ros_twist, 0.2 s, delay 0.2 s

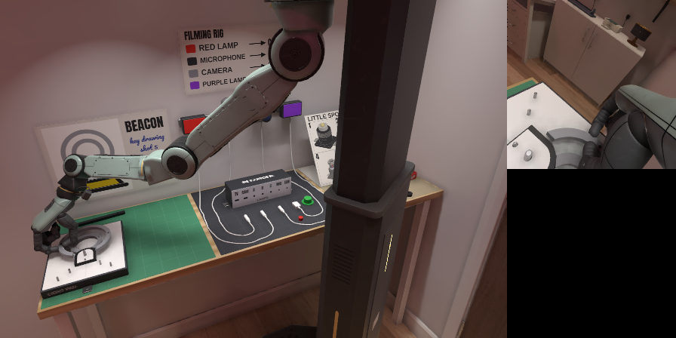R 651 407 840, -11 1 -99, 32 95 -3, 2, tips 23 40 129, 25 68 131, 8 54 76, -14 51 68. Base. Camera -313 674 1493, 55 -70 -45, -80 -60 -3

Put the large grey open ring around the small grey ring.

twist: {linear: {x: -0.001, y: 0.000, z: -0.012}, angular: {x: 0.00, y: 0.00, z: 0.00}}
gripper: {position: 0.000}
thumb: {thumb_x: 0.002, thumb_y: 0.003, thumb_z: -0.006}
index: {index_x: 0.000, index_y: 0.000, index_z: 0.000}
middle: {middle_x: 0.000, middle_y: 0.000, middle_z: 0.000}
ring: {ring_x: 0.000, ring_y: 0.000, ring_z: 0.000}
cmd_vel: {linear: {x: 0.000, y: 0.000}, angular: {z: 0.00}}
